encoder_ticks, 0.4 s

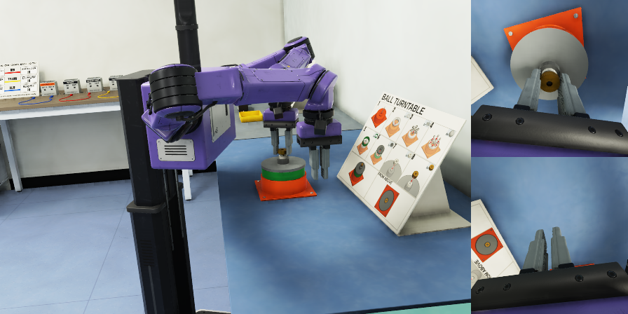R joints 137 60 50 117 -39 -100 -30, 443 -261 1012, 0 -1 -100, -95 -31 0, 12. L joints 111 26 83 126 -44 -97 -148, 310 14 986, 0 0 -100, -100 10 0, 29. Torso joints 730. Base. Camera 533 -1302 1385, -26 92 -30, 97 25 -7
3606,2733,2616,3377,1600,912,1709,12,3313,2341,2988,3486,1545,946,363,29,730,0,0,2048

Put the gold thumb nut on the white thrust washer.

3605,2732,2616,3376,1601,912,1709,12,3253,2346,3032,3485,1536,888,133,23,730,0,0,2048
